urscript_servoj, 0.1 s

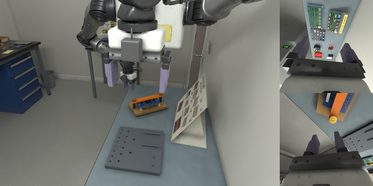R joints -52 40 -59 131 -29 -75 96, -105 -160 192, 0 0 -100, 41 91 0, 45. L joints 110 19 -107 74 -69 85 -128, 609 89 607, 0 0 -100, 0 100 0, 94. Torso joints 749. Base. Camera 948 179 779, -84 -21 -50, -24 97 0
servoj([-0.9002, 0.7045, -1.0286, 2.2787, -0.5008, -1.3030, 1.6729]) # right
rq_move(133) # right
servoj([1.9235, 0.3295, -1.8734, 1.3002, -1.2007, 1.4910, -2.2355]) # left
rq_move(0) # left
set_torso([0.749])
set_base([0.000, 0.000, 0.0000])

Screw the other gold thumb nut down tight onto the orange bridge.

servoj([-0.9004, 0.7900, -1.0615, 2.3543, -0.5032, -1.3313, 1.7199]) # right
